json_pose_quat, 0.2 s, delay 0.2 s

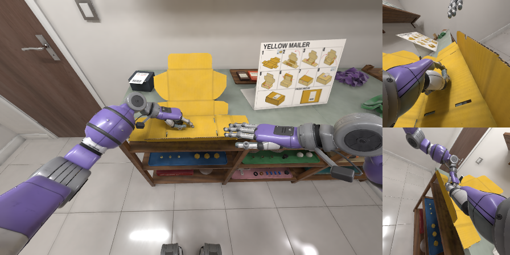R 366 -196 950, 9 15 -98, 52 84 18, 29, tips 55 104 74, 27 143 97, 4 153 102, -18 145 97. L 541 56 854, 5 -23 -97, -21 95 -24, 0, tips 32 -78 95, 29 -110 121, 5 -40 64, -10 -38 59. Base. Head 0 50. Camera 160 0 1316, 64 0 -77, 0 -100 0
{"right": {"position": [0.366, -0.196, 0.950], "rotation": [0.024, 0.272, 0.958, 0.085], "gripper": 0.029, "thumb": [0.055, 0.104, 0.074], "index": [0.027, 0.143, 0.097], "middle": [0.004, 0.153, 0.102], "ring": [-0.018, 0.145, 0.097]}, "left": {"position": [0.541, 0.056, 0.854], "rotation": [0.012, -0.110, 0.987, -0.120], "gripper": 0.000, "thumb": [0.032, -0.078, 0.095], "index": [0.029, -0.110, 0.121], "middle": [0.005, -0.040, 0.064], "ring": [-0.010, -0.038, 0.059]}, "base": [0.000, 0.000, 0.000], "head": [0.000, 0.874]}

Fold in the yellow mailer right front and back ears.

{"right": {"position": [0.367, -0.196, 0.949], "gripper": 0.065, "thumb": [0.063, 0.028, 0.120], "index": [0.021, 0.113, 0.122], "middle": [0.004, 0.117, 0.124], "ring": [-0.015, 0.128, 0.113]}, "left": {"position": [0.539, 0.060, 0.846], "rotation": [0.010, -0.106, 0.989, -0.104], "thumb": [0.033, -0.078, 0.095], "index": [0.029, -0.092, 0.126]}}
